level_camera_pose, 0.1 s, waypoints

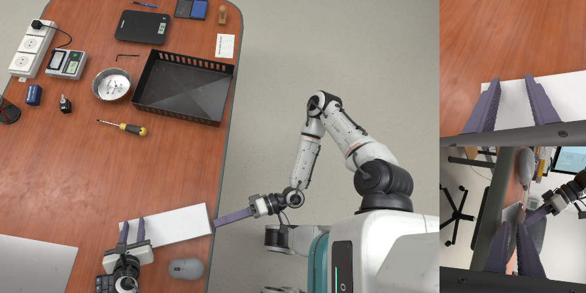R 1 916 77, -94 17 -30, -16 -98 -5, 13. L -275 925 75, -18 70 69, 97 0 25, 40. Camera 1683, 1 94 35, 100 -1 0
R500729269406517470484402495013 L431731269482570569597500525040

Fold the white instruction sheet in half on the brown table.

R502727273408517465477404515013 L431728268482571568597500525040
